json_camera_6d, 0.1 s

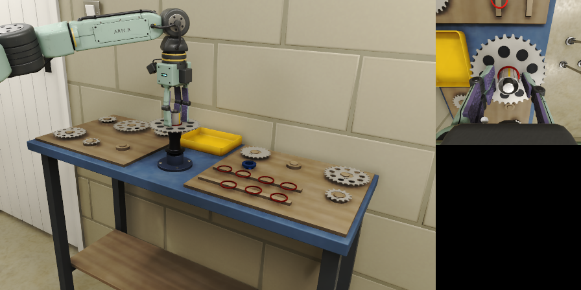R -118 -76 1004, -3 94 35, -51 29 -81, 49. Base. Camera 424, 3 -94 -35
{"arm": {"position": [-0.118, -0.076, 1.004], "rotation": [0.860, 0.203, -0.468, -0.509, 0.285, -0.812], "gripper": 0.049}, "base": [0.000, 0.000, 0.000]}

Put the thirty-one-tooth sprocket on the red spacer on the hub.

{"arm": {"position": [-0.118, -0.079, 1.003], "rotation": [0.860, 0.203, -0.469, -0.510, 0.286, -0.812], "gripper": 0.055}, "base": [0.000, 0.000, 0.000]}
